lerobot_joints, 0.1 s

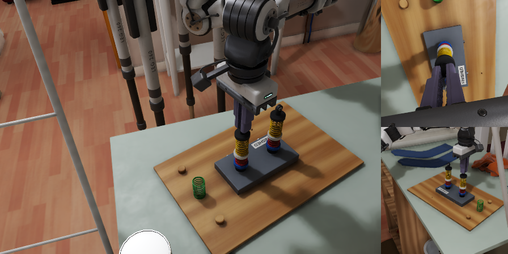R joints -24 112 76 92 67 102 17, 690 -224 172, 0 -1 -100, -100 0 0, 7. Torso joints 635. Base. Camera 1026 -535 624, -61 35 -71, 56 83 -8
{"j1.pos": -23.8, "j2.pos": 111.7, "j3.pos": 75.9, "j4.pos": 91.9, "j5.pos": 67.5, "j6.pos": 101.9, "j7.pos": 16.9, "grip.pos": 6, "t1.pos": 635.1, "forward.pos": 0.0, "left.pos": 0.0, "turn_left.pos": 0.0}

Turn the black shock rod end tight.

{"j1.pos": -23.8, "j2.pos": 111.4, "j3.pos": 75.9, "j4.pos": 92.0, "j5.pos": 67.7, "j6.pos": 101.8, "j7.pos": 17.8, "grip.pos": 0, "t1.pos": 635.2, "forward.pos": 0.0, "left.pos": 0.0, "turn_left.pos": 0.0}
